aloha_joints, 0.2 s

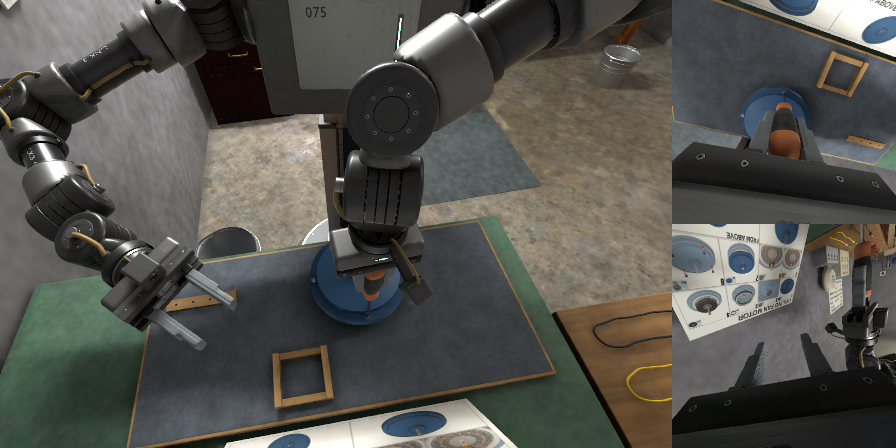R joints 69 58 -83 108 0 12 75, 601 -167 275, 47 88 -6, -88 47 0, 46. L joints 121 0 -122 96 -55 28 20, 510 35 211, 0 0 -100, 25 -97 0, 29. Torso joints 774. Base. Camera 736 9 672, -58 -6 -81, -5 100 -4
[2.113, 0.007, -2.137, 1.672, -0.958, 0.490, 0.344, 0.26, 1.201, 1.011, -1.441, 1.880, -0.001, 0.217, 1.314, 0.42, 0.774, 0.000, 0.000, 0.000]

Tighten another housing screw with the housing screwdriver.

[2.153, -0.025, -2.221, 1.684, -0.856, 0.512, -0.159, 0.00, 1.203, 1.010, -1.440, 1.877, -0.002, 0.217, 1.315, 0.42, 0.774, 0.000, 0.000, 0.000]
